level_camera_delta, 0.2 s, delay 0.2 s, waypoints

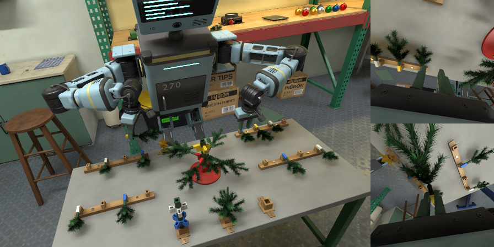R -278 522 720, -24 97 1, -8 -1 -100, 11. L 236 626 859, -4 97 22, -97 1 -24, 30. Base. Camera 769, -5 56 83, 100 9 0

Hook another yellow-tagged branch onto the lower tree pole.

R570470509501441499489 L572535585499499498500 B499500500
